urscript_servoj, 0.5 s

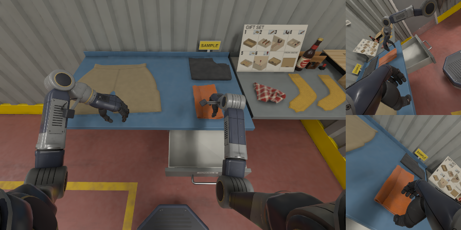R joints -9 26 15 81 -2 -64 -6, 608 -208 900, 9 0 -100, 100 -1 9, 60, tips 15 9 124, 21 84 126, 4 84 126, -12 85 122, -27 87 109. L joints 46 44 -40 85 68 -106 -65, 474 237 994, 0 0 -100, -18 98 0, 37, tips 15 -21 124, 21 -72 125, 4 -73 125, -12 -73 122, -27 -75 110. Torso joints 654. Base. Head 0 53. Camera 109 1 1507, 60 0 -80, 0 -100 0
servoj([-0.1489, 0.4585, 0.2548, 1.4052, -0.0397, -1.1190, -0.1068]) # right
rq_move(96) # right
set_thumb([0.015, 0.009, 0.124]) # right
set_index([0.021, 0.084, 0.126]) # right
set_middle([0.004, 0.084, 0.126]) # right
set_ring([-0.012, 0.085, 0.122]) # right
set_little([-0.027, 0.087, 0.109]) # right
servoj([0.8057, 0.7685, -0.6969, 1.4770, 1.1913, -1.8471, -1.1343]) # left
rq_move(158) # left
set_thumb([0.015, -0.021, 0.124]) # left
set_index([0.021, -0.072, 0.125]) # left
set_middle([0.004, -0.073, 0.125]) # left
set_ring([-0.012, -0.073, 0.122]) # left
set_little([-0.027, -0.075, 0.110]) # left
set_torso([0.654])
set_base([0.000, 0.000, 0.0000])
set_head([0.0011, 0.9185])

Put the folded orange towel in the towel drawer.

servoj([-0.1145, 0.6143, 0.2457, 1.1438, -0.0766, -1.0765, -0.1139]) # right
set_middle([0.004, 0.084, 0.125]) # right
servoj([0.8061, 0.7683, -0.6967, 1.4779, 1.1916, -1.8478, -1.1339]) # left
rq_move(159) # left
set_index([0.021, -0.073, 0.125]) # left
set_ring([-0.012, -0.072, 0.122]) # left
set_head([0.0016, 0.9172])
